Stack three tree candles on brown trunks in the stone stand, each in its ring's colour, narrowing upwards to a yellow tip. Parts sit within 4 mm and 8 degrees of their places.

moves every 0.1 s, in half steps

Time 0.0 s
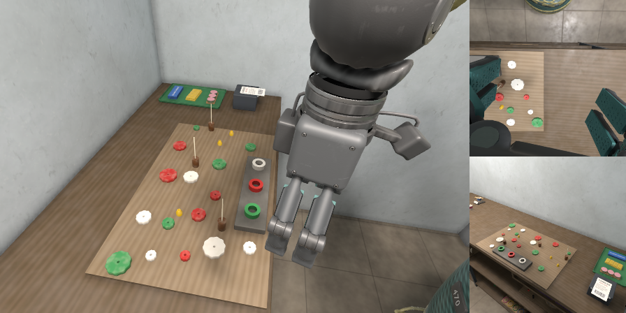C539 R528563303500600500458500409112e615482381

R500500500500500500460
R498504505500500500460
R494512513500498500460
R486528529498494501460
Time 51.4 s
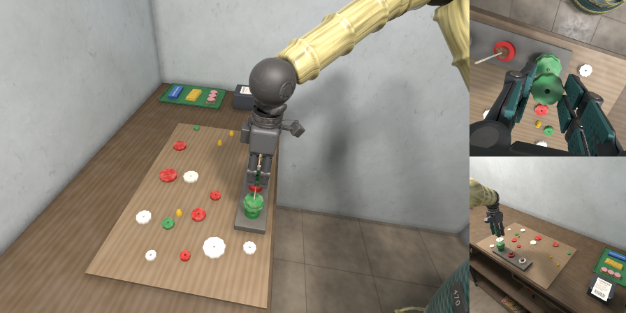C539 R523605365500600500485500401039e619507424

hold
R500500500
hold
R500500500
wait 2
R500502500
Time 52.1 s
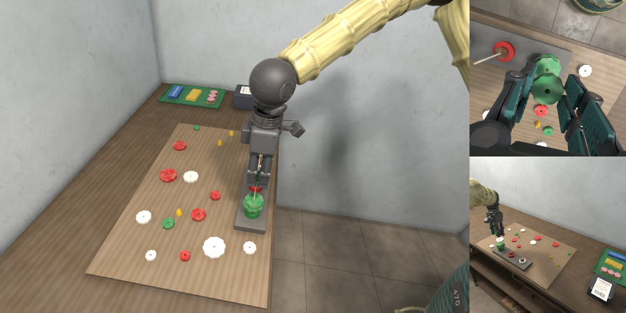C539 R523606365500600500485500401039e619507424

hold
R500500500
hold
hold
R500508500
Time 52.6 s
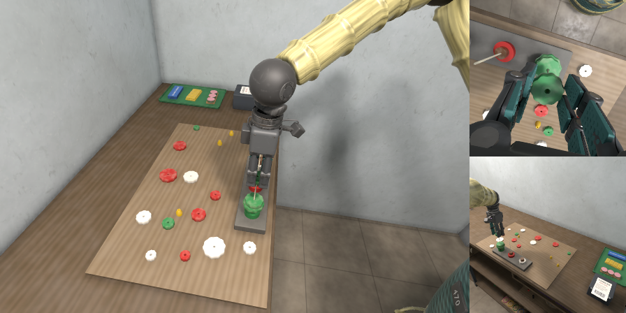C539 R523606365500600500485500401039e619507424

R500516500
R500526500
R502534499
R502550499e484518508
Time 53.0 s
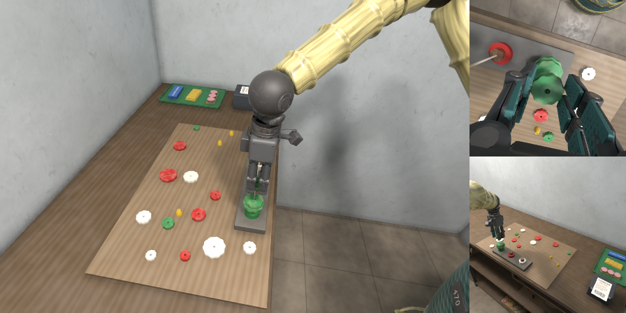C539 R523613365500600500485500401039e617508424

R499558498e478522509
R500552500
R499538498
R501524497
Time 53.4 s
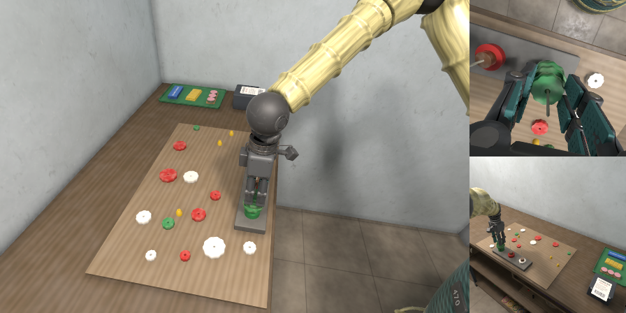C539 R523623365500600500485500401039e612511425

R500514500
R500506500
hold
hold
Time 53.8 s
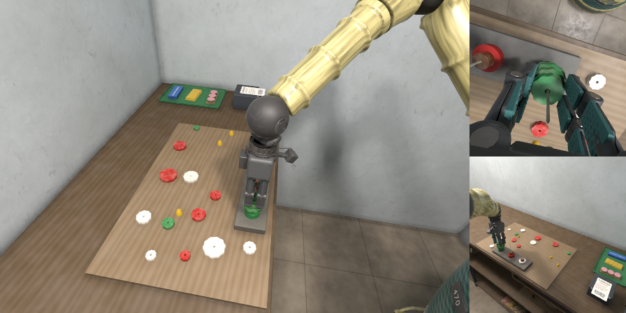C539 R523624365500600500485500401039e611512425

R500502500500498500512
hold
hold
hold
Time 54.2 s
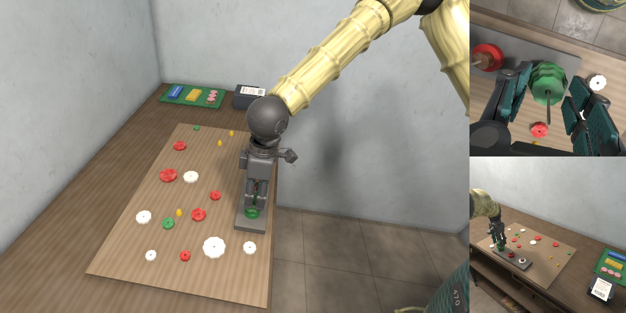C539 R523624365500600500485500401051e611512425

R499492498
R497482499
R484472502
R464470506e490504497
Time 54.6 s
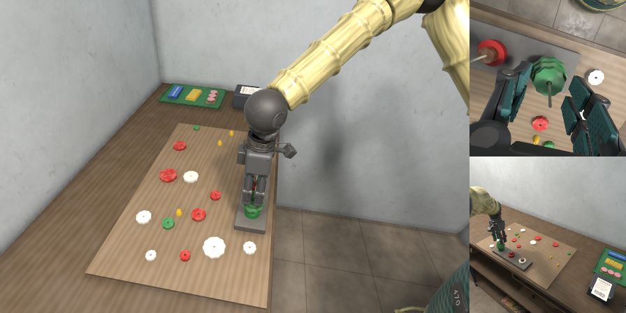C539 R520620366500600500485500401051e612511424

R443480503500500500492e470512490
R428498498e450518481
R424510493500492500500
R434518490500480500500
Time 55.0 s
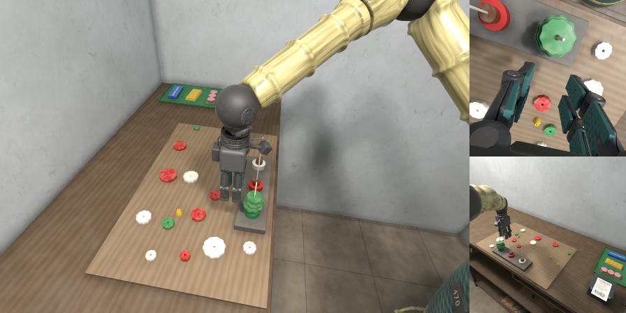C539 R505620365501600500490500401043e603515421

R442520488501470502500
R444520488499464503500
R445522487501464502500e455542496
R445524487501464502500
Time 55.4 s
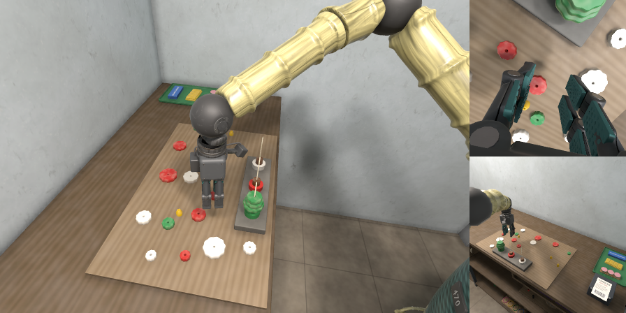C539 R495624363500600500512500401043e592522419

R448524488501464502500
R447522486501464502500
R445522485500464500500
R445524487500464500500
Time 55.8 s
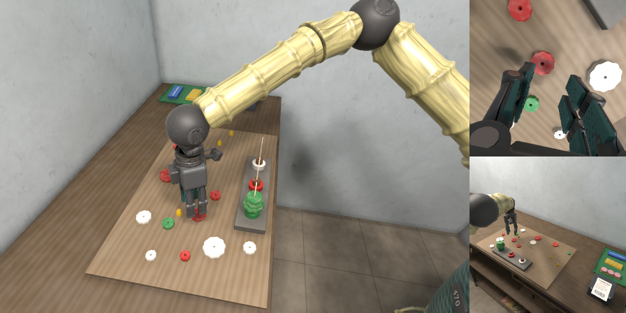C539 R481629360501600500542500409043e582531415

R446524489501464502500e458544486
R448522488501464502500
R450522487501466502500
R454520488501470502500
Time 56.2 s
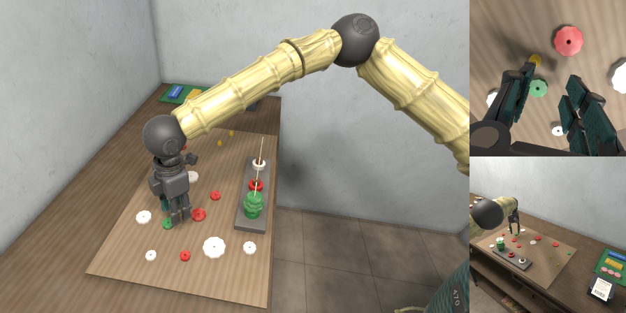C539 R471634358500600500562500421043e572540411

R464514490500478500500
R478508494498484501500
R488504498499492503500
hold
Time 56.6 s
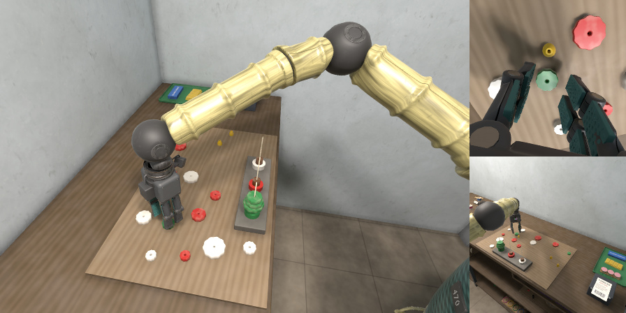C539 R466636357500600500571500430043e569544409

hold
hold
hold
R500510500
R500520500
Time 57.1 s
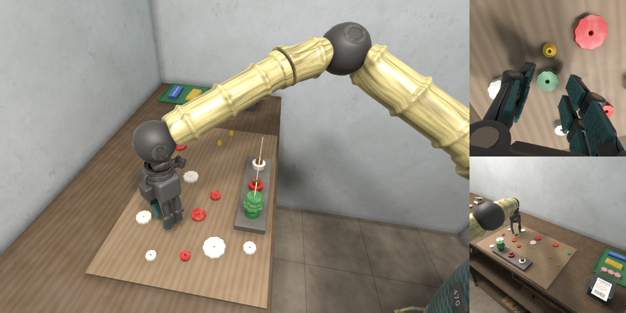C539 R466638357500600500571500430043e568544409

R500528500e493518503
R500530500e493518503
R501524502e494514502
R500516500e496508500
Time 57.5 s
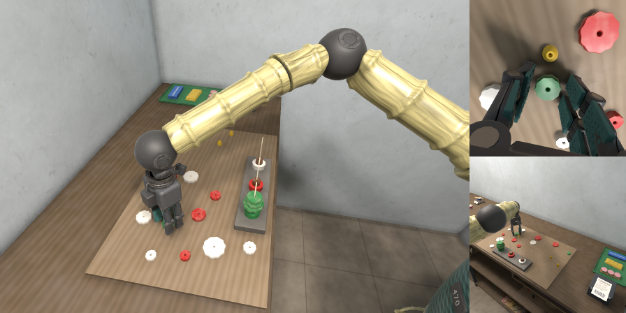C539 R466643357500600500571500430043e567547409

Re497504499
hold
R502498499500500500483
hold
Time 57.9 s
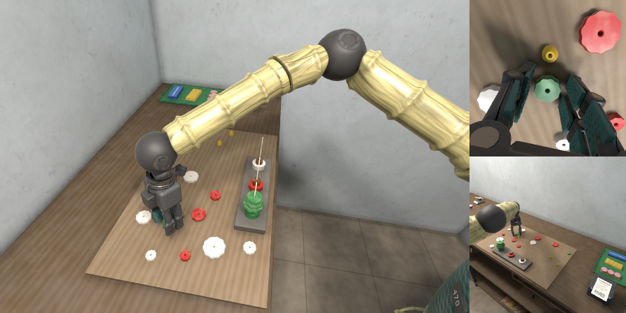C539 R466644357500600500571500430038e567548409

R500500500
hold
hold
R500500500500500500491
hold
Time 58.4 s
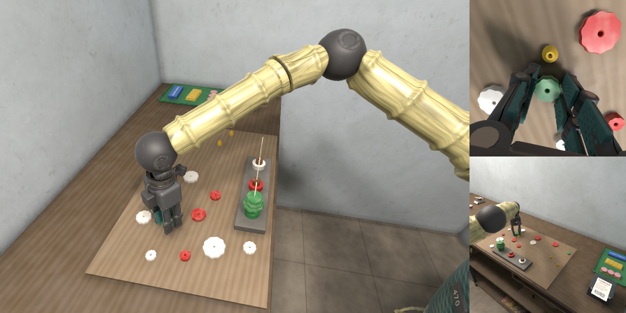C539 R466644357500600500571500430031e567548409

hold
R499488498500504500500
R502472499502508499500
R506446500502514499500e512470497
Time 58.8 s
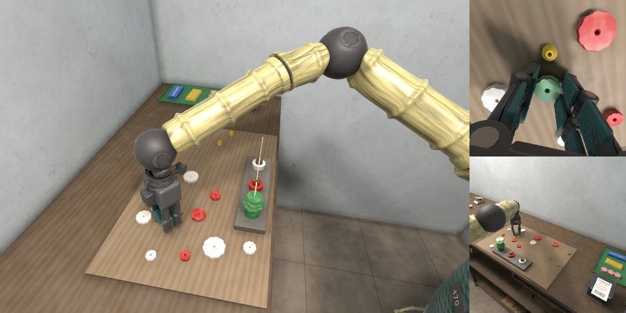C539 R466642357500600500570500428031e568546409

R513424501500520500500e520460503
R523414504500526500500e533448507
R536416503499530498500e540444508
R543422505499532498500e545442510
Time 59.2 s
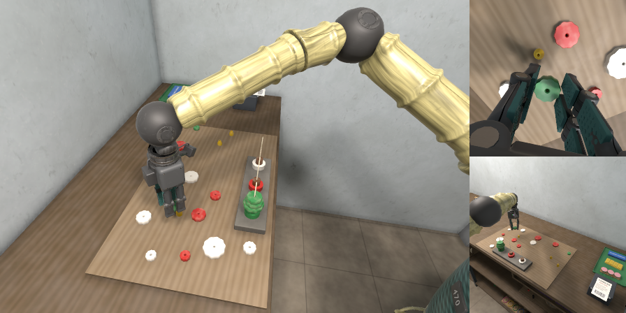C539 R471624358500600500554501416031e574535410

R550430506500534500500e548444513
R558442510500536500500
R566452510499536498500
R578460512499534498500
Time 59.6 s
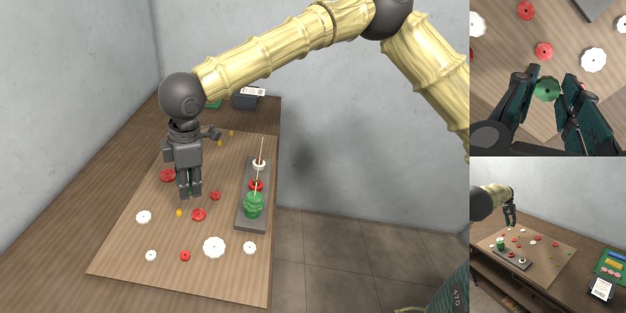C539 R483611359499600500531501405031e586523413

R589468512499532498500e574454529
R600478514499532498500e578460534
R603486516499534498500e581462532
R600492514499532498500e580464529
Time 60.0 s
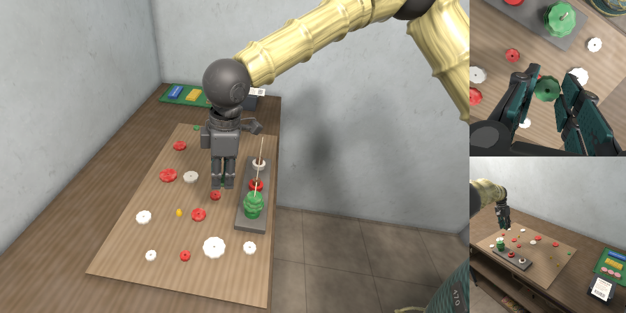C539 R504606362499600500506500400031e603513420

R595496512499530498500e574470525
R577500511499524498500e559478520
R555502509499516498500e541486512
R532502505501510497500e524492506
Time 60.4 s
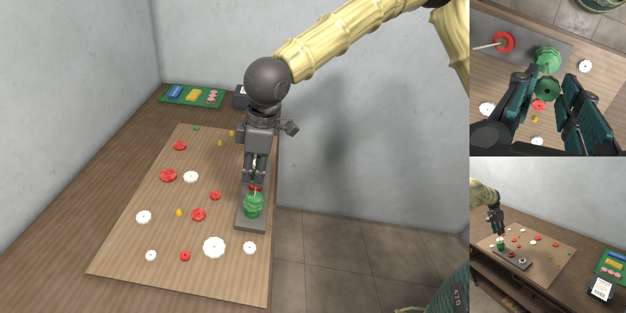C539 R520605365499600500488500401031e617508424

R518502502501506497500
R508502499
hold
R500500500
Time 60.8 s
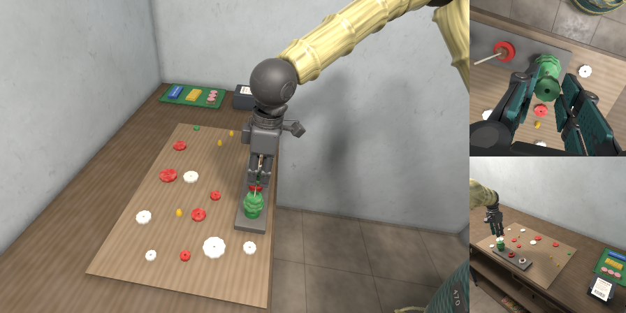C539 R523606365500600500485500401031e619507425

hold
R500500500
R500506500
R500514500
R499522498
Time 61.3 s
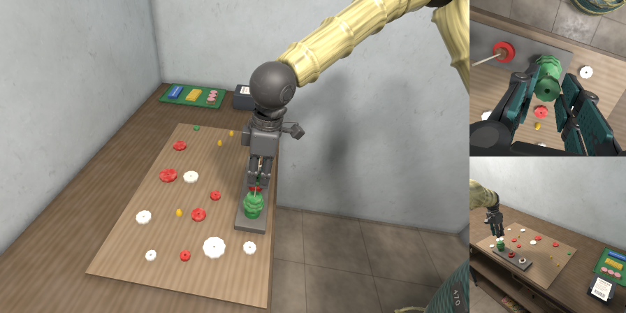C539 R523608365500600500485500401031e618507425

R499530498
R500540500
R502546499e485516506
R502542499e486518508
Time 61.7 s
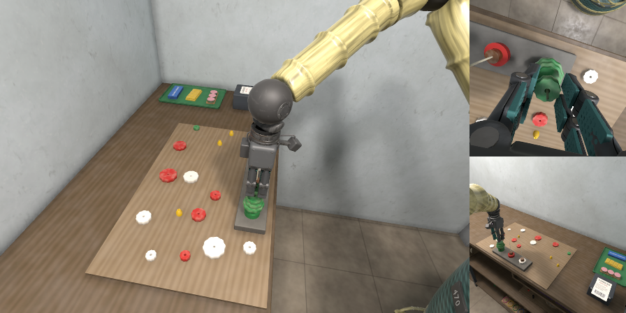C539 R523617365500600500485500401031e615510425

R500532500
R499518498
R499510498
R500506500
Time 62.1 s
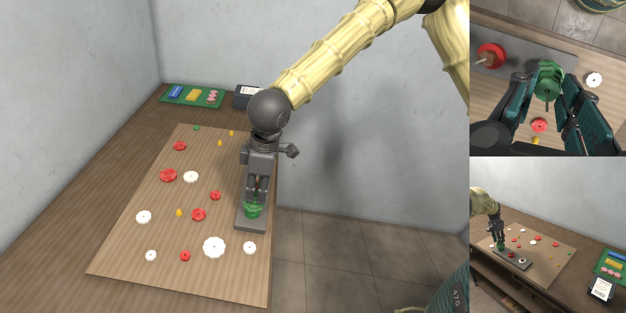C539 R523620365500600500485500401031e613511425

hold
hold
R500500500500502500513
hold
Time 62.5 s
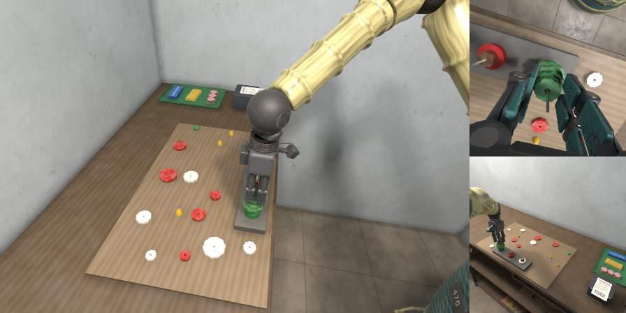C539 R523621365500600500485500401042e613511425

hold
hold
R499498498
R499488498
R494476500
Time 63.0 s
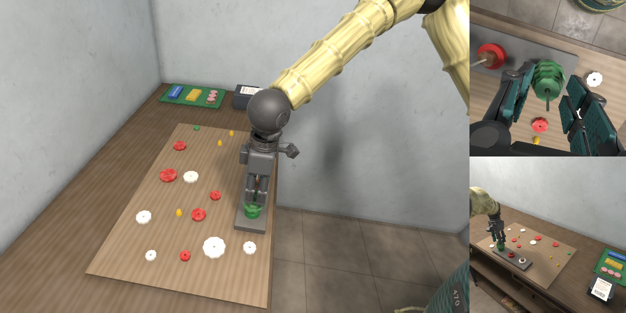C539 R523620365500600500485500401044e613511425

R475470503
R457472510500500500490e483506496
R444486528e480516504
R443498552e481524512
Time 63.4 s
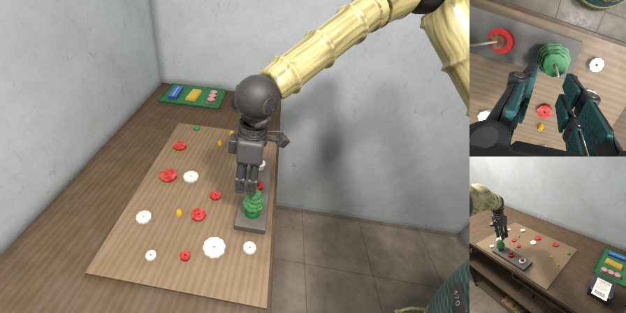C539 R515614368500600500485500401034e611512424

R448508574e488530520
R453516589501502502500e493534526
R458520596501504502500
R460520600501504502500
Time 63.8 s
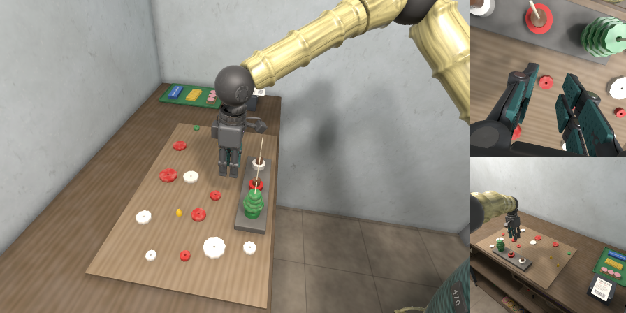C539 R505617384500600500484500401034e609519430

R462520601500504500500
R461522599500504500500e492538524
R461522599503504501500e490540523
R461522599503506501500e488538518
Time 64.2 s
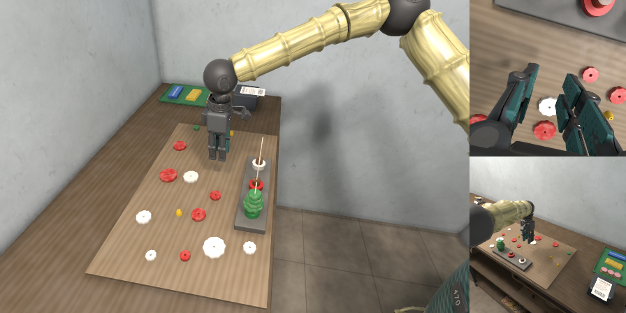C539 R496622408500600499480499402034e607527435

R463520598e484536513
R463520598503504501500e481538512
R461520599501506502500
R461522599501506502500
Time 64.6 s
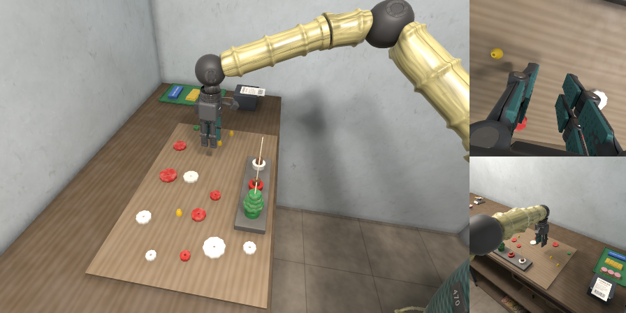C539 R489626427500600500477500403034e603536437

R461522599503504501500
R461520597503504501500e467548502
R461520597503504501500e463550499
R461522597503504501500e457554495
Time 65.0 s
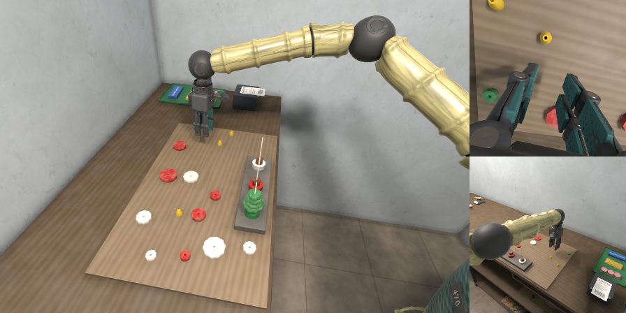C539 R480631452500600499474499404034e595546438

R462520594501504502500
R465518587501504502500
R471514569503504501500
R478510547
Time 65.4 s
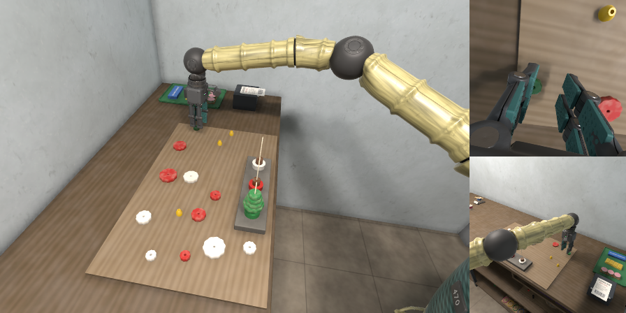C539 R472635470500600499471499404034e586558435

R485504527503502501500
R493502516
R496500506
R498500501
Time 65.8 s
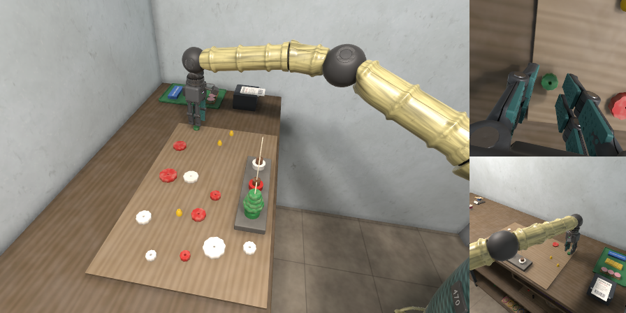C539 R471636475500600500470500405034e582562433

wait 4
R499498498
hold
hold
R501498497
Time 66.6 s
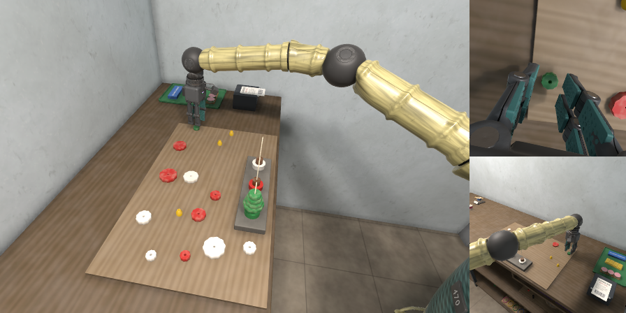C539 R470636475500600500470500405034e582562433

hold
R499500498
R499508496500498500500
R500518496500496500500
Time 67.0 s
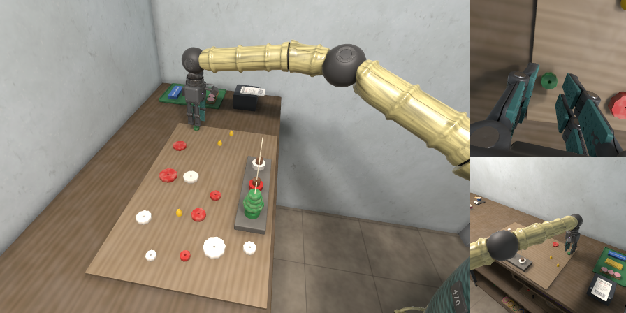C539 R470636475500600500470500405034e582562433

R500528496500496500500
R499530496
R499524498
R500512500
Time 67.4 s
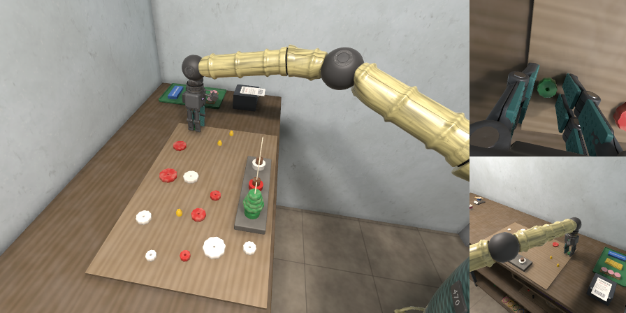C539 R470643474500600500472500404034e582564434

R502504499
hold
hold
R499498498500500500484
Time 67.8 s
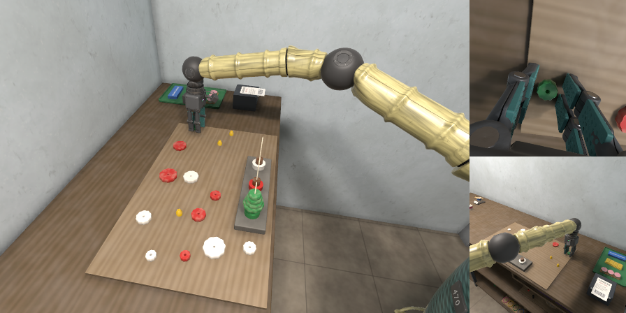C539 R470644474500600500472500404034e582565434

hold
hold
hold
hold
R500498500500500500491
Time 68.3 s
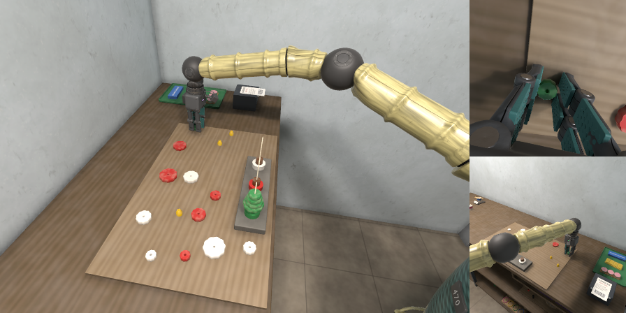C539 R470643474500600500472500404024e582565434

hold
hold
hold
R501488497
R502474495e508490503
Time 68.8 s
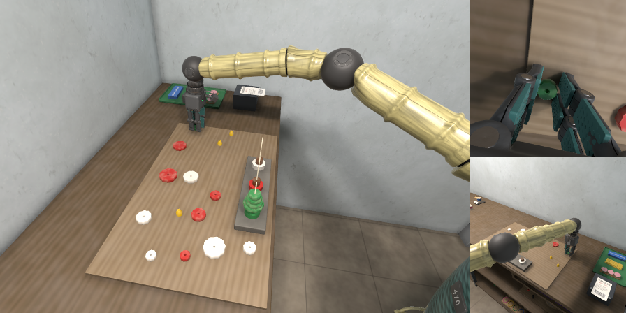C539 R470643474500600500472500404024e582564434

R511460479e521472511
R520452458500498500500
R530452434
R539456418
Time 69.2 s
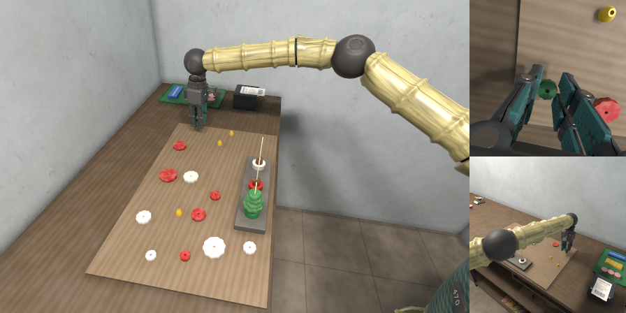C539 R474634466499600500473500404024e589554436

R544462410499498498500
R545466407499496498500e552444512
R545468407497496499500
R543468408497496499500
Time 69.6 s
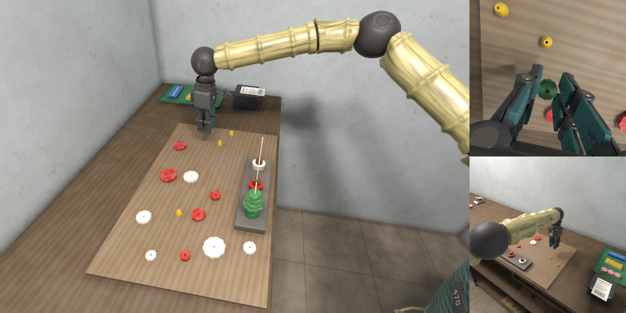C539 R484626446499600501475501403024e601541439

R545468407497496499500
R545468407499496498500e535458497
R543468408499496498500e533462496
R543468408497496499500e529462493
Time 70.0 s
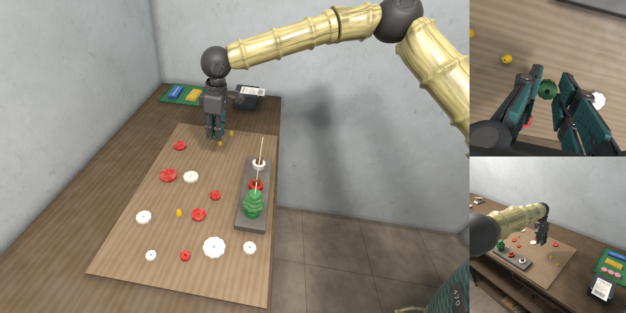C539 R493620427500600501478501403024e609530438

R543468408497496499500e529462491
R543468408499496498500e523464489
R543468406499494498500e522464485
R544468405e519464484
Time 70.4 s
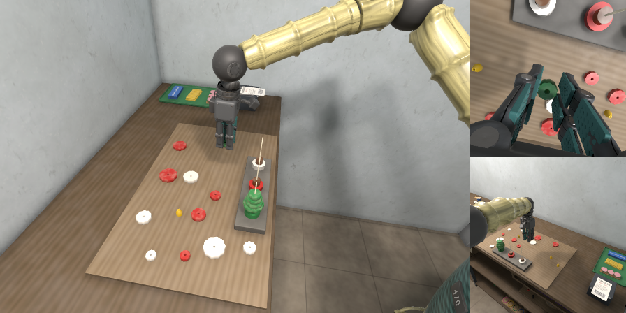C539 R503613407499600501481501402024e615522435

R545470407497496499500e519464482
R543470408497496499500e516464481
R543472406e513468478
R543476406499498498500e508468477
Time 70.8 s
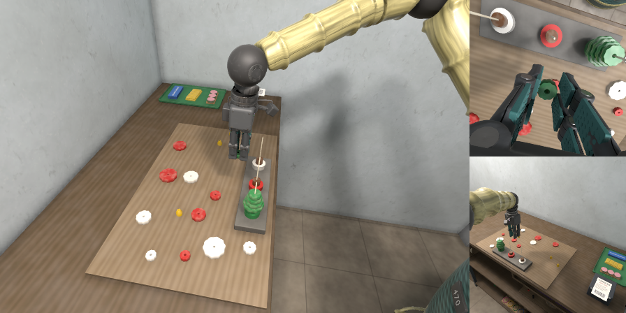C539 R512607387499600500483500401024e619514431

R543484408e506470476
R540490416e502474478
R531498432499498498500
R521502451
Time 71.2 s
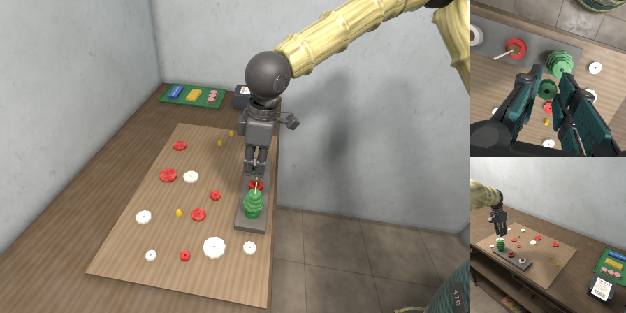C539 R521604370500600501485501401024e619508426

R514504469
R508504482498500501500
hold
hold
